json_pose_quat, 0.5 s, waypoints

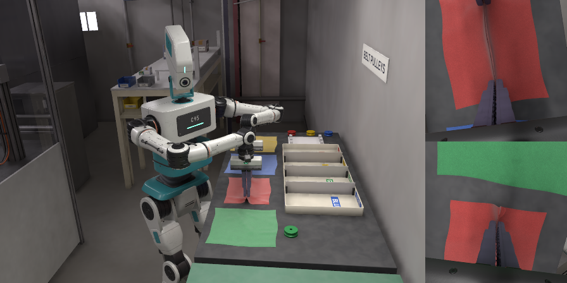R 442 13 31, 2 -2 -100, -80 -60 0, 3. L 338 149 33, 15 -19 -97, -80 -60 -1, 3. Base. Camera 1429 -1098 844, -68 64 -36, 70 72 -5
{"right": {"position": [0.442, 0.013, 0.031], "rotation": [0.006, 0.895, -0.445, 0.015], "gripper": 0.003}, "left": {"position": [0.338, 0.149, 0.033], "rotation": [0.052, 0.888, -0.442, 0.112], "gripper": 0.003}, "base": [0.000, 0.000, 0.000]}

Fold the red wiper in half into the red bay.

{"right": {"position": [0.443, 0.013, 0.081], "rotation": [0.006, 0.898, -0.441, 0.014], "gripper": 0.006}, "left": {"position": [0.339, 0.149, 0.083], "rotation": [0.054, 0.890, -0.438, 0.111], "gripper": 0.000}}
